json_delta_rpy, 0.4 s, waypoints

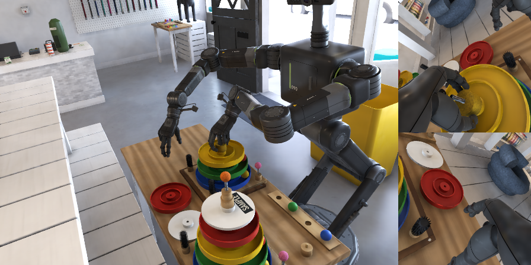R 560 -274 132, 0 0 -100, 81 59 0, 96, tips 15 -11 123, 24 105 125, 6 105 126, -10 40 66, -21 39 60. L 401 -112 172, 0 0 -100, -98 -20 0, 48, tips 15 -15 124, 24 -78 125, 7 -78 125, -10 -41 65, -21 -39 60. Base. Camera 890 879 845, -33 -81 -48, -90 42 -10

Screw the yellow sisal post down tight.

{"right": {"position": {"x": 0.0, "y": 0.7, "z": 0.3}, "rotation": {"roll": -0.1, "pitch": 0.0, "yaw": 0.0}, "thumb": {"thumb_x": 0.1, "thumb_y": -0.6, "thumb_z": -0.1}, "index": {"index_x": 0.5, "index_y": -0.5, "index_z": -0.5}, "middle": {"middle_x": 0.0, "middle_y": 0.2, "middle_z": 0.0}, "ring": {"ring_x": -0.1, "ring_y": -0.1, "ring_z": -0.5}, "little": {"little_x": -0.4, "little_y": 0.0, "little_z": -0.5}}, "left": {"position": {"x": -0.7, "y": 0.5, "z": -0.2}, "rotation": {"roll": 0.5, "pitch": 0.2, "yaw": 2.4}, "grip": 0.49, "thumb": {"thumb_x": 0.1, "thumb_y": -1.5, "thumb_z": 0.0}, "index": {"index_x": 0.0, "index_y": 1.5, "index_z": 0.0}, "middle": {"middle_x": 0.0, "middle_y": 0.3, "middle_z": 0.2}, "ring": {"ring_x": -0.1, "ring_y": -0.1, "ring_z": -0.4}, "little": {"little_x": -0.4, "little_y": -0.1, "little_z": -0.8}}, "base": {"forward": -0.1, "left": 0.1, "turn_left": 0.0}}
